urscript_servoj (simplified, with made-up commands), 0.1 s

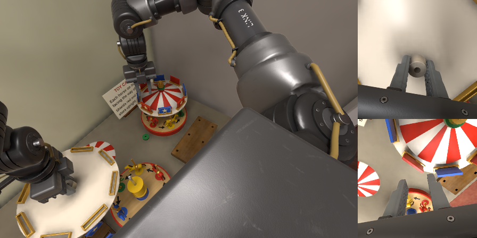R joints 110 35 -120 96 -70 14 -1, 551 -299 302, 0 0 -100, -48 -88 0, 32. L joints 109 7 -110 122 -68 7 -84, 403 78 298, 2 5 -100, 96 -28 0, 25. Torso joints 875. Base. Camera 103 -52 763, 43 -43 -80, -71 -71 0
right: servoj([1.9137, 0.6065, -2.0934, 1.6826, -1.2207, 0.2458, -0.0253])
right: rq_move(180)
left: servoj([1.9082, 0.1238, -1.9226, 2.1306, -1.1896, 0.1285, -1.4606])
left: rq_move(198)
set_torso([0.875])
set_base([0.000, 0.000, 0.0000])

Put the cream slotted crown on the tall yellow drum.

right: servoj([1.9135, 0.6064, -2.0936, 1.6810, -1.2202, 0.2461, -0.0265])
left: servoj([1.9564, -0.0436, -1.8372, 2.1124, -1.1965, 0.2050, -1.3390])
left: rq_move(216)
set_base([0.000, 0.000, 0.0001])
